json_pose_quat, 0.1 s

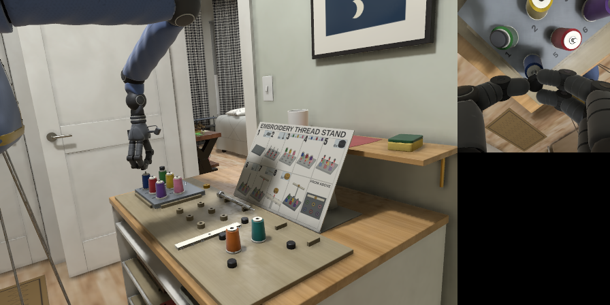R 537 166 122, -4 -5 -100, -60 -79 6, 9, tips 0 -17 158, 15 13 160, -15 15 160. Camera 344 -1099 422, 40 89 -21, 90 -42 -8
{"arm": {"position": [0.537, 0.166, 0.122], "rotation": [0.029, 0.947, -0.319, -0.009], "gripper": 0.009, "thumb": [0.000, -0.017, 0.158], "index": [0.015, 0.013, 0.160], "middle": [-0.015, 0.015, 0.160]}}

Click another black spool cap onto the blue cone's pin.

{"arm": {"position": [0.542, 0.163, 0.120], "rotation": [0.042, 0.947, -0.319, -0.012], "gripper": 0.000, "thumb": [0.000, -0.012, 0.156], "index": [0.015, 0.009, 0.157], "middle": [-0.015, 0.008, 0.156]}}
